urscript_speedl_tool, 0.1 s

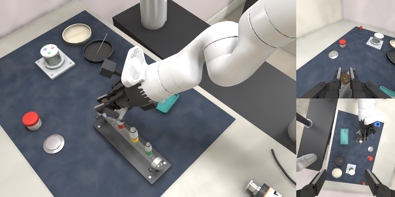R -113 259 567, 3 99 -12, -56 -9 -83, 85. L -121 527 364, -77 62 13, 16 0 99, 17. Camera 1451, -3 82 58, 100 4 0

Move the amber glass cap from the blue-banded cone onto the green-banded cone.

speedl(in_tool([0.000, 0.000, 0.000, 0.00, 0.00, 0.00]), a=5) # right
rq_move(0) # right
speedl(in_tool([0.042, 0.000, -0.035, 0.00, 0.00, 0.00]), a=5) # left
rq_move(255) # left
